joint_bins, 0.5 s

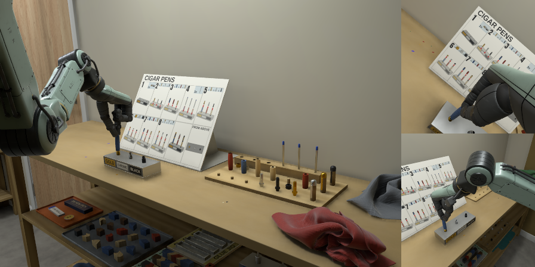R joints -64 14 100 -23 -80 34, 397 495 119, 5 3 -100, 89 45 6, 0, tips 19 49 148, 23 62 150, 8 53 81, -13 49 72. Torso joints 767. Camera 134 -702 414, 41 88 -26, 90 -43 -4

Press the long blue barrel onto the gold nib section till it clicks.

128 128 126 127 129 129 0 128 128 128 128 127 127 128 129 125 128 129 125 128
